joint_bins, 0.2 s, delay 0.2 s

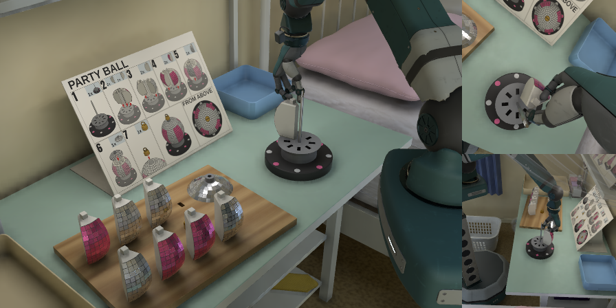R joints 69 52 74 54 -22, 259 -526 176, -41 44 -80, 54 -59 -60, 4, tips 19 38 124, 17 71 107, 6 43 75. Torso joints 691. Base. Camera 351 735 833, 5 -84 -55, -100 -5 -1

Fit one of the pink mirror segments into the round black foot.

128 128 128 128 128 9 130 127 128 128 128 128 128 128 128 128 128 128 128
